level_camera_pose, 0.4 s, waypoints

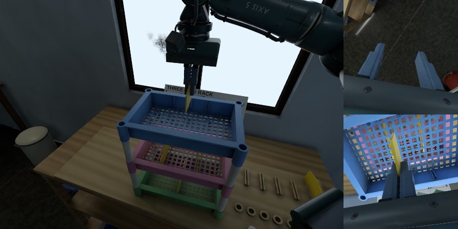R 47 201 376, 0 100 0, -96 0 28, 2. L -418 273 147, -1 100 1, 2 1 -100, 50. Base. Head -22 37. Camera 665, 0 60 80, 100 0 0
R512550344500600500404500528002 L395568287499600501502501400050 B500500500 E500500

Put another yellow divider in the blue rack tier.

R494548344500600500404500527000
